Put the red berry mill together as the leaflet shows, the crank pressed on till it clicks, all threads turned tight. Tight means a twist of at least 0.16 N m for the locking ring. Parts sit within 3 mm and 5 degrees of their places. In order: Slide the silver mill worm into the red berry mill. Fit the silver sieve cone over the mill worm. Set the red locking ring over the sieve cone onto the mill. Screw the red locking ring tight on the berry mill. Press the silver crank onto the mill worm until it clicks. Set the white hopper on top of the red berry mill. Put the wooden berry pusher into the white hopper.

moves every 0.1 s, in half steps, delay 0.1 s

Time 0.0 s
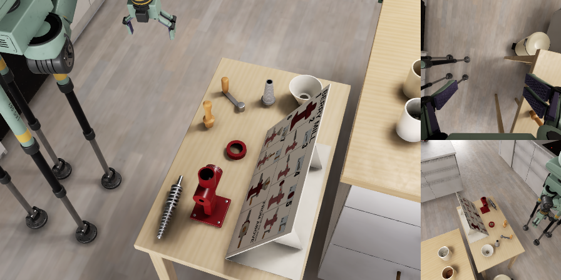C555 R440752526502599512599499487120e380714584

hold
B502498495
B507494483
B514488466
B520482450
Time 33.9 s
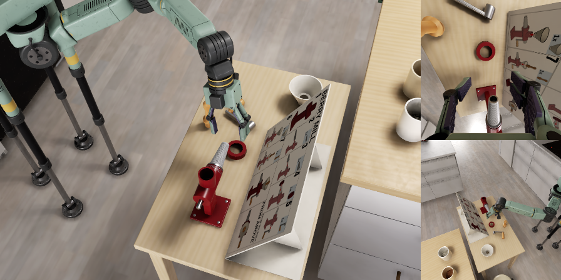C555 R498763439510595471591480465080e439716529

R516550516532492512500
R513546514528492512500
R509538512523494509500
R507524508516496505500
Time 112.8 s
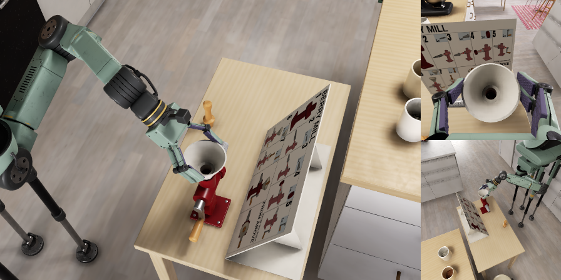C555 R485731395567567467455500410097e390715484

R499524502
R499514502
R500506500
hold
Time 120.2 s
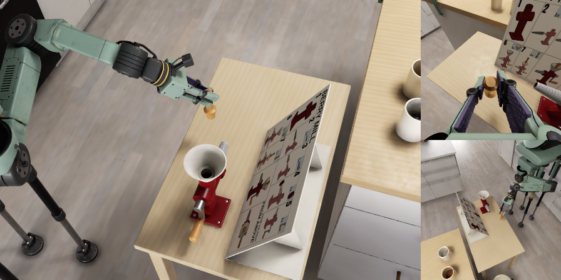C555 R484743455571569512517499401023e363720492

R505408431502526492500
R504410433503526495500
R502414432502526497500
R502414425502526497500
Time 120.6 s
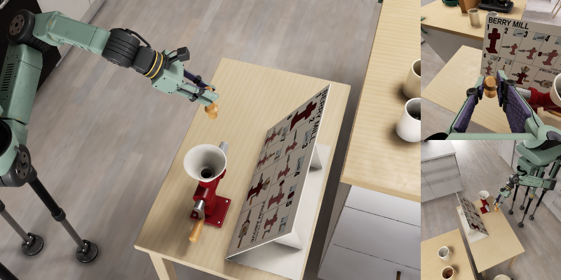C555 R485724441575566499498501400023e368714490

R499422418503526499500e560494484
R497432413502526501500e569496480
R497448406501526505500e569488473
R495462398501524505500e577492466
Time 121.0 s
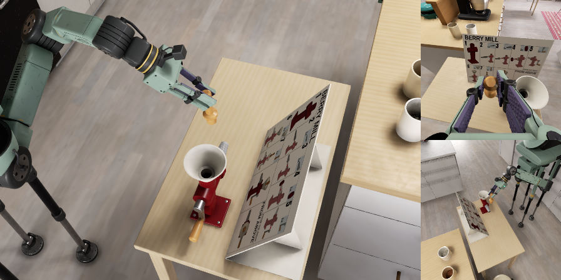C555 R485709423574566486480502402023e379711486

R492482394502522508500e577496463
R494500399501520510500e565492464
R493508417499516509500e555500469
R492510438499512506500e552516477
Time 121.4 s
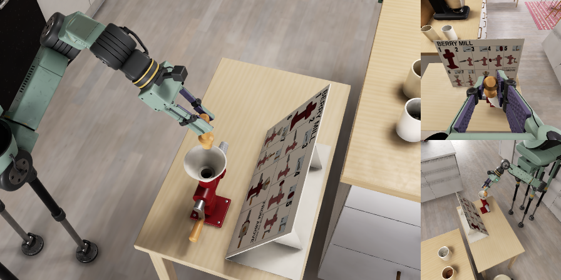C555 R484706402566571476465502406023e393708479

R497510468e535518488
hold
R500500500
hold
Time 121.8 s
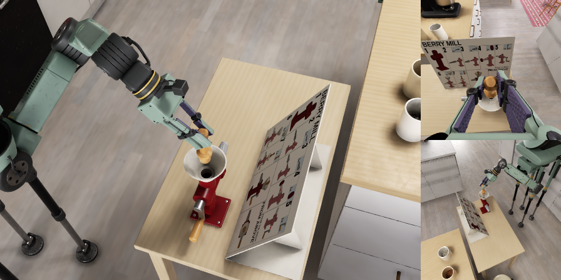C555 R483707396564572474461500408023e401710476

R500504500
R498522499
R498544499
R498556499
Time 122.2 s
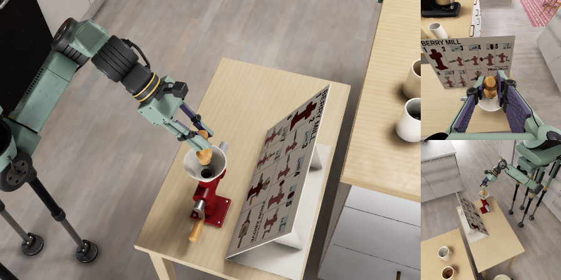C555 R483710396564572474461500408023e400711476

R500558500
R500548500501500503500
R500538500
R500530500
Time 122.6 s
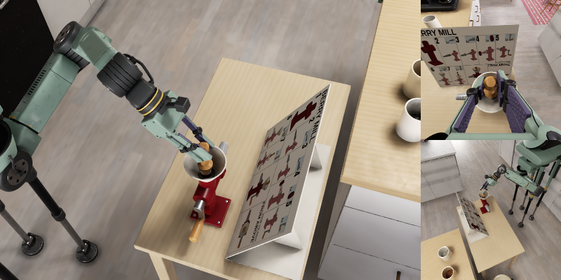C555 R483720396563573474462500408023e400717479

R500532500
R500534500
R500530500
R498520499
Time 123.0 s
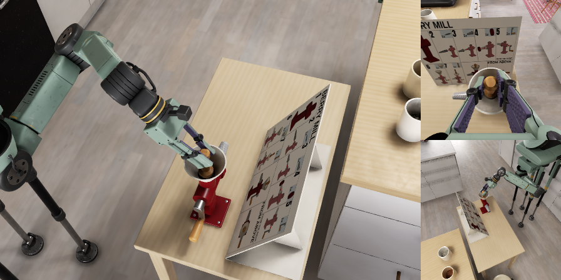C555 R483727396563573474462500408023e399720480

hold
R499500502
hold
hold
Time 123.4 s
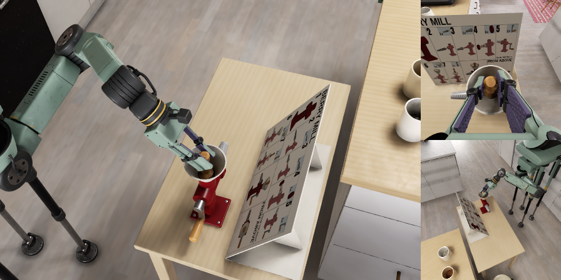C555 R483729396563573474462500408023e399721481

R500500500
R500500500500500500521
hold
hold
hold
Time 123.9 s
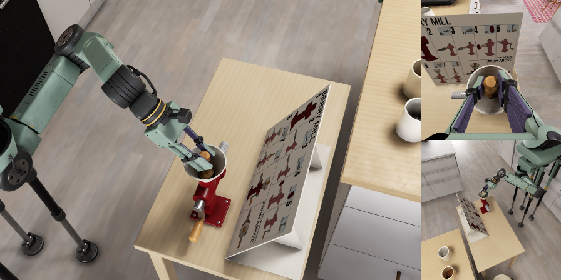C555 R483729396563573474462500408029e399721481

hold
hold
R495490501
R485474505
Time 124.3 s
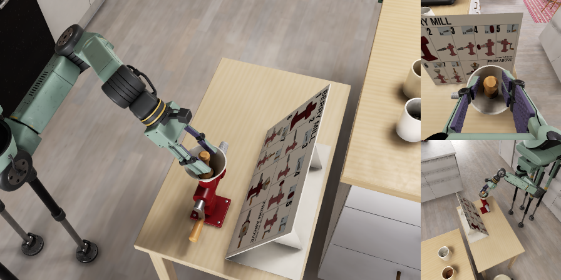C555 R483729396563573474462500408044e399721481

R474452513
R463434516
R458424517500500500509
R454420520
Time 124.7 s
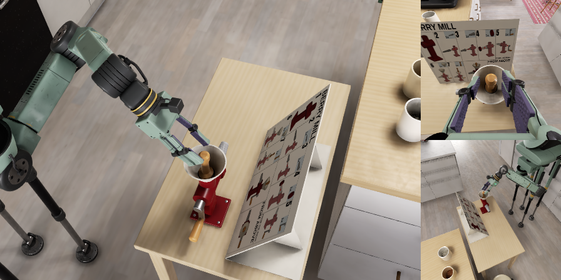C555 R478720398563573474462500408044e396718482

R454422520500500500521
R454424520
R460436516500500500514
R470452512
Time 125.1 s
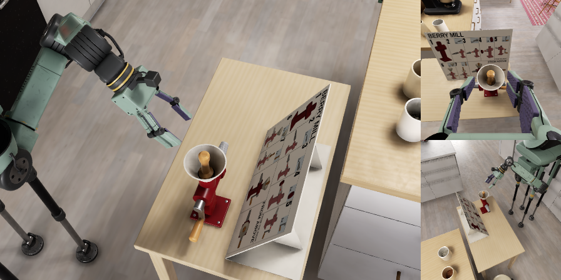C555 R469704402564573474462500408067e391711481

R482470508
hold
R497498501
hold
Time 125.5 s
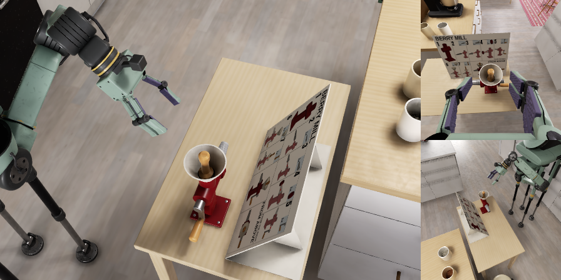C555 R464697404564573474462500408074e388708481

hold
hold
hold
hold
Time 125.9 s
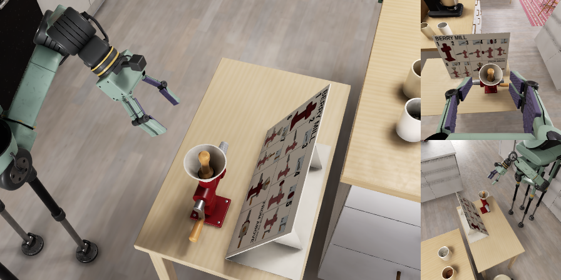C555 R464697404564573474462500408074e388708481

hold
hold
hold
hold
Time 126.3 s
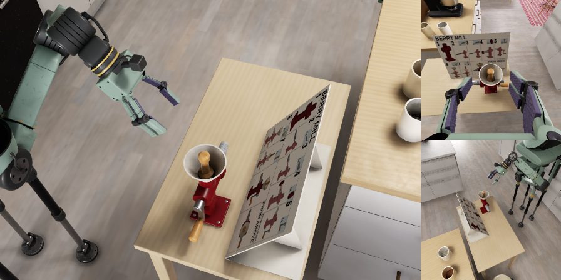C555 R464697404564573474462500408074e388708481

done
